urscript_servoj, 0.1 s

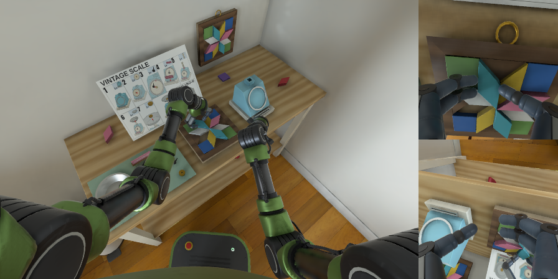R joints -17 1 108 -39 -63 -115, 593 -140 891, 42 7 -90, -73 62 -29, 33, tips 0 -26 130, 12 25 131, -12 25 131. L joints -8 25 74 29 -70 134, 658 93 842, 0 -1 -100, 63 -78 1, 32, tips 0 25 129, 12 -24 131, -12 -24 131. Torso joints 630. Base. Camera 102 5 1621, 51 4 -86, 7 -100 0
servoj([-0.2939, 0.0194, 1.8817, -0.6851, -1.0981, -2.0055]) # right
rq_move(188) # right
set_thumb([0.000, -0.026, 0.130]) # right
set_index([0.012, 0.025, 0.131]) # right
set_middle([-0.012, 0.025, 0.131]) # right
servoj([-0.1312, 0.4343, 1.2976, 0.5016, -1.2266, 2.3330]) # left
rq_move(191) # left
set_thumb([0.000, 0.025, 0.129]) # left
set_index([0.012, -0.024, 0.131]) # left
set_middle([-0.012, -0.024, 0.131]) # left
set_torso([0.630])
set_base([0.000, 0.000, 0.0000])

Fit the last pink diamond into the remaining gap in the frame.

servoj([-0.2943, 0.0190, 1.8826, -0.6854, -1.0984, -2.0054]) # right
rq_move(187) # right
set_index([0.012, 0.024, 0.131]) # right
set_middle([-0.012, 0.024, 0.131]) # right
servoj([-0.1113, 0.3849, 1.4213, 0.5064, -1.2555, 2.3259]) # left
rq_move(189) # left
set_index([0.012, -0.024, 0.130]) # left
set_base([0.000, 0.000, -0.0001])
